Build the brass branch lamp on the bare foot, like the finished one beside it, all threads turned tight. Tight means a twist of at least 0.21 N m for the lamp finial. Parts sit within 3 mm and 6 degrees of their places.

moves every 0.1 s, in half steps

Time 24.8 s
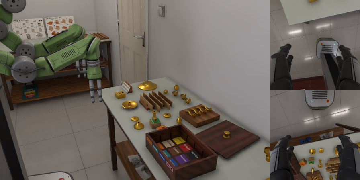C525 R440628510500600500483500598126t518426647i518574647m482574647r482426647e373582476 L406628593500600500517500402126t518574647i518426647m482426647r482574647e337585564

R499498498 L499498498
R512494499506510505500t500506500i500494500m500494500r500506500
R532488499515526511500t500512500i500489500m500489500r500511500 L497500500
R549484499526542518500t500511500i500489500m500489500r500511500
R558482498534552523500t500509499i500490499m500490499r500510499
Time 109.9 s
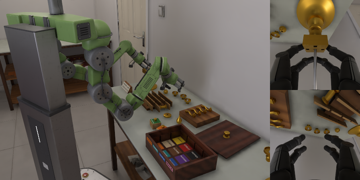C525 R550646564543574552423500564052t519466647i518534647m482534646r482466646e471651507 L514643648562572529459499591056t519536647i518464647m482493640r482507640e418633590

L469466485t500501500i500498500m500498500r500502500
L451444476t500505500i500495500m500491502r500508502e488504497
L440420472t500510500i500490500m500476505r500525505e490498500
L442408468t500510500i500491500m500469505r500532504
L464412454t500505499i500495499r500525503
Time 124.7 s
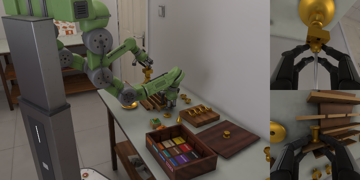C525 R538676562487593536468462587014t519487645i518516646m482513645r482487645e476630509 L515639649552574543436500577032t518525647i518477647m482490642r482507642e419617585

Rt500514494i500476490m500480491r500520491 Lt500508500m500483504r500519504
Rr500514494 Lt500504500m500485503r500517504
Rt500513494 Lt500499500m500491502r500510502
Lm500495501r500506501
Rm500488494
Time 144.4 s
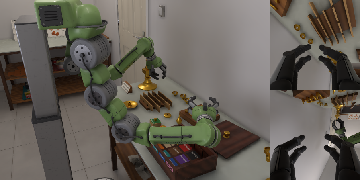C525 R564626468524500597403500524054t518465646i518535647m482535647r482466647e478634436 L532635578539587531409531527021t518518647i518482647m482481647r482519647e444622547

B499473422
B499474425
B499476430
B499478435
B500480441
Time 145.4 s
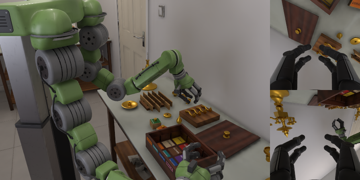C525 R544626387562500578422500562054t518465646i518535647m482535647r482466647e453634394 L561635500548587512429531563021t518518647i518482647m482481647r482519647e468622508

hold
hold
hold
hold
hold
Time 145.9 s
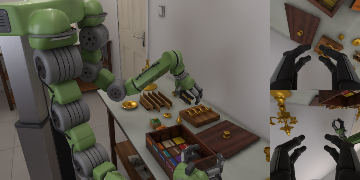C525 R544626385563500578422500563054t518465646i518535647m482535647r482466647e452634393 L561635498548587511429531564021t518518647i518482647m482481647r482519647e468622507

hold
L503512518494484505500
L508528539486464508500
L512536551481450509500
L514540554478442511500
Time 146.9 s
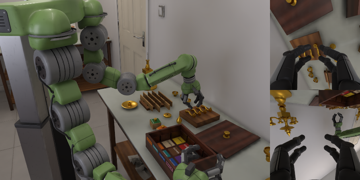C525 R543626385563500578422500563054t518465646i518535647m482535647r482466647e452634393 L566652517521597512404523483021t518518647i518482647m482481647r482519647e480616512

L507536534484458509500
L504530526487468507500
L502522520492476503500
L501512512496486501500
L499506506
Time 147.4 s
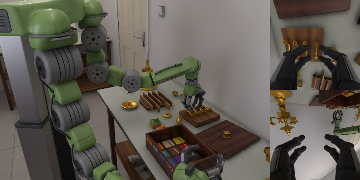C525 R543626385563500578422500563054t518465646i518535647m482535647r482466647e452634393 L568659523512599507412514455021t518518647i518482647m482481647r482519647e485614516

hold
L498498501500500500500
L498498501
hold
hold
L498516501500498500500
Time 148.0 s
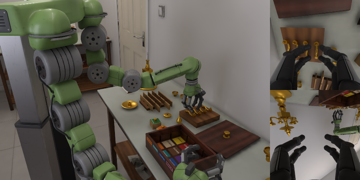C525 R543626385563500578422500563054t518465646i518535647m482535647r482466647e452634393 L568659524512599507412514454021t518518647i518482647m482481647r482519647e485614516

L498534504500496500500
L498540504
L497538502499498498500
L498528501
L498518501
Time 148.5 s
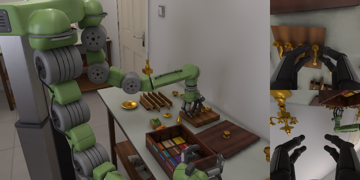C525 R543626385563500578422500563054t518465646i518535647m482535647r482466647e452634393 L568669524512599507413514452020t518518647i518482646m482481647r482519647e484617516

hold
hold
hold
Lt501497500i500502500m500503500r500497500
Lt500495500i500504500m500505500r500495500
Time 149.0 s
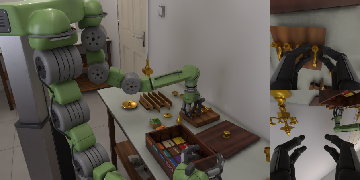C525 R543626385563500578422500563054t518465646i518535647m482535647r482466647e452634393 L568670524512599507413514452017t518517647i518483646m482483647r482517647e484617516

Lt500495500i500504500r500495500
Lt500499500i500499500m500505500r500494500
Lt500501500m500505500r500494500
Lm500505500r500494500
Li500501500m500501500r500494500
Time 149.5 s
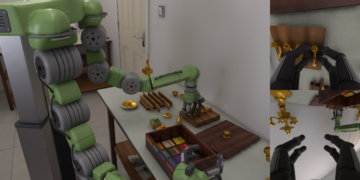C525 R543626385563500578422500563054t518465646i518535647m482535647r482466647e452634393 L568670524512599507413514452017t518516647i518483647m482488647r482510648e484617516

Lt500495498i500506498m500506497r500493497
Lt500488495i500516493m500516492r500484491
L498500501t500482492i500525489m500525487r500476486
L498496501t500483492i500525488m500526486r500475485
L498484501r500476486
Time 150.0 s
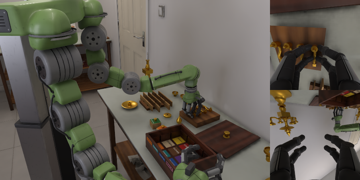C525 R543626385563500578422500563054t518465646i518535647m482535647r482466647e452634393 L568670524512599507413514452012t518513646i518485646m482490646r482508646e484617516

L498466501e506494501
L497434502e510484500
L493410507500502500500
L471412536500512500500
L448432565501524502500
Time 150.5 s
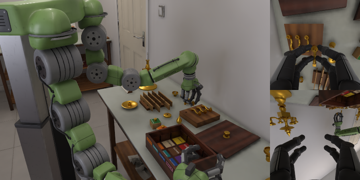C525 R544626385563500578422500563054t518465646i518535647m482535647r482466647e452633393 L564651529513599506411514458012t518513646i518485646m482490646r482508646e483613517

L435450587501532502500
L429464593500534500500
L428474595500538500500
L428476595501540502500
Re502502499 L426478596501542502500e468482528
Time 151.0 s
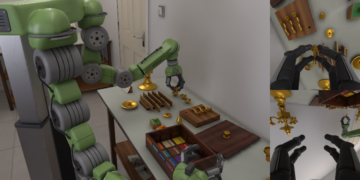C525 R543626385563500578422500563054t518465646i518535647m482535647r482466647e452633393 L546642554515599502402515490012t518513646i518485646m482490646r482508646e473612525

Re502504499 L426480596501542502500e469470525
Re502504499 L426480596501544502500e476470528
Re503502498 L426478596501546502500e484472532
L426480596501546502500
L428480595501544502500
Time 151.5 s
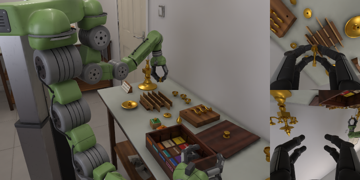C525 R543626385563500578422501563054t518465646i518535647m482535647r482466647e452634393 L527637579514599495406515531012t518513646i518485646m482490646r482508646e466605533

L428480595501544502500
L428478595501544502500
Re502500499 L428478595503544500500e493464552
Re503500498 L429480593502544499500e493458555
Re502502499 L432482594502542499500e495456561
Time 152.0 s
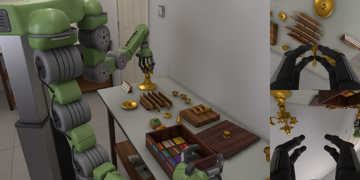C525 R543626385563500578422500563054t518465646i518535647m482535647r482466647e452634393 L508632605511599490427515567012t518513646i518485646m482490646r482508646e464597547

Re500502500 L435484597503540500500e497456567
L441488600503536500500e500462574
L450494601503534500500e502466578
L464500593503530500500e504470574
L479506580503524500500e506476562
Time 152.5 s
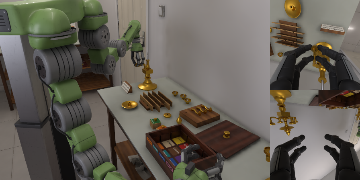C525 R543626385563500578422500563054t518465646i518535647m482535647r482466647e452634393 L495631631508599486452516586012t518513646i518485646m482490646r482508646e464586567

Re500496500 L494510559503516500500e511492549
L504510539504510499500
L505506521504506499500
L503504508
hold
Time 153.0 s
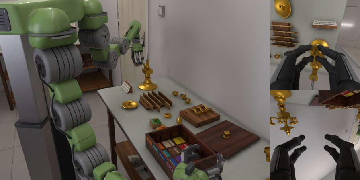C525 R543626385563500578422500563054t518465646i518535647m482535647r482466647e452634393 L496633639507599487458515590012t518513646i518485646m482490646r482508646e466584576

L502500499
Lt500483492r500476487
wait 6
L498496497
hold
hold
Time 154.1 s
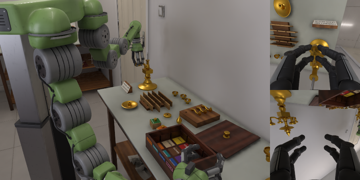C525 R543626385563500578422500563054t518465646i518535647m482535647r482466647e452634393 L496634639507599487458514590012t518513646i518485646m482490646r482508646e466585576

hold
L499498498502498503500
L502500499503498508500
L503500498503498508500
L503500498503496508500
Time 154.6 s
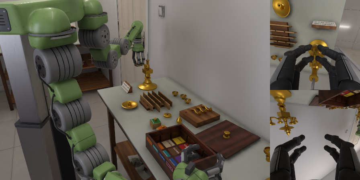C525 R544626385563500578422500563054t518465646i518535647m482535647r482466647e452634393 L497634639502599489456510589012t518513646i518485646m482490646r482508646e467585575

hold
L499502498
L497506500
L498508497i500525488r500477488
L499508498
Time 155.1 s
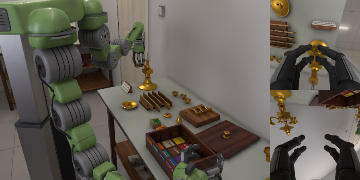C525 R543626385563500578422500563054t518465646i518535647m482535647r482466647e452634393 L497636639501599490455509589012t518513646i518485646m482490646r482509646e468586575

L499508498
hold
hold
hold
L499498498
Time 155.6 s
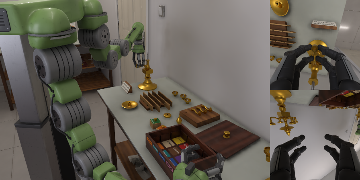C525 R543626385563500578422500563054t518465646i518535647m482535647r482466647e452634393 L497636639501600490455509589012t518513646i518485646m482490646r482509646e468587575

L498492497
L496488498
L497486500
L499486498501500502500m500524487
hold
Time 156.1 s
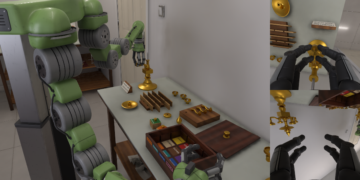C525 R543626385563500578422500563054t518465646i518535647m482535647r482466647e452634393 L497634639500600490455509589011t518513646i518485646m482490646r482509646e468585575

hold
L497496500
hold
hold
hold
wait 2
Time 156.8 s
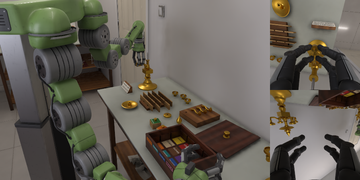C525 R543626385563500578422500563054t518465646i518535647m482535647r482466647e452634393 L497634640500600490455509589011t518513646i518485646m482490646r482509646e468585575

L496498498500502497500
L494498499502504496500
L496500501502504496500
L496500501502504496500
L497500500
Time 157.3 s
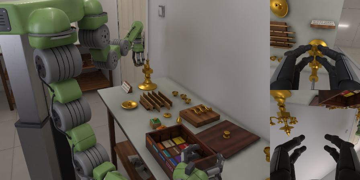C525 R543626385563500578422500563054t518465646i518535647m482535647r482466647e452634393 L496634640503600492458509590011t518513646i518485646m482490646r482509646e467586575

L499500498
L499504498
L498508497
L496510498t500482491m500523488
L496508498
